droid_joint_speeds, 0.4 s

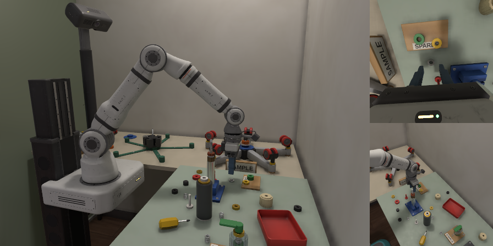R joints -16 32 99 0 49 16, 584 151 55, -1 0 -100, 0 -100 0, 40. Torso joints 409. Camera 704 -822 465, -30 93 -22, 95 31 -1

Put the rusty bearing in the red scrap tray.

[0.06, -0.33, -0.13, 0.00, 0.46, -0.07, 0.64, 0.000]
